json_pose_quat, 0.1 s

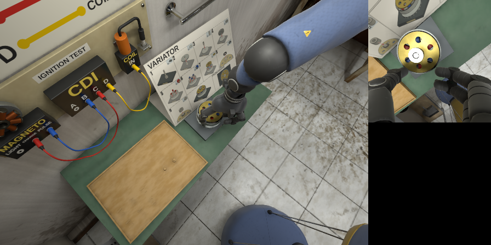R 704 -190 93, 1 1 -100, -74 -67 -1, 61, tips 0 -64 179, 15 20 158, -15 20 158. Base. Camera 643 140 750, 22 -32 -92, -77 -64 4
{"arm": {"position": [0.704, -0.190, 0.093], "rotation": [0.005, -0.913, 0.407, -0.003], "gripper": 0.061, "thumb": [0.000, -0.064, 0.179], "index": [0.015, 0.020, 0.158], "middle": [-0.015, 0.020, 0.158]}, "base": [0.000, 0.000, 0.000]}

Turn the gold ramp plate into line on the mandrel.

{"arm": {"position": [0.705, -0.190, 0.093], "rotation": [0.002, -0.978, 0.208, 0.001], "gripper": 0.059, "thumb": [0.000, -0.062, 0.180], "index": [0.015, 0.019, 0.158]}}
